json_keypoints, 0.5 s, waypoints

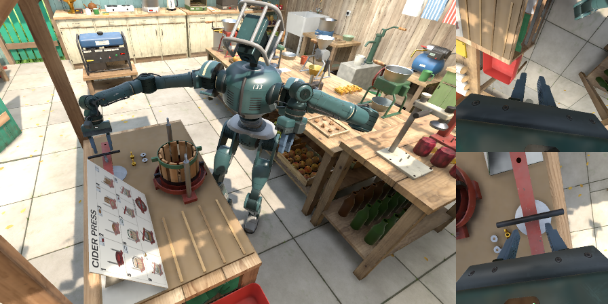R 576 -480 157, 23 26 -94, 77 -63 1, 53. L 393 273 318, 26 0 -97, -84 49 -23, 24. Base. Camera 1095 348 846, -71 -30 -64, -42 90 5
{"right": {"points": [549.2, -510.9, 269.5, 548.4, -456.6, 156.5, 604.6, -502.4, 157.3]}, "left": {"points": [361.1, 272.9, 433.4, 374.2, 284.1, 312.7, 410.8, 262.7, 322.5]}, "base": [0.0, 0.0, 0.000]}

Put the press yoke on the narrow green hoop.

{"right": {"points": [563.4, -493.3, 208.0, 562.5, -439.1, 95.0, 618.6, -484.9, 95.8]}, "left": {"points": [361.2, 272.8, 433.4, 374.3, 284.1, 312.6, 410.9, 262.7, 322.5]}, "base": [0.1, 0.0, 0.000]}
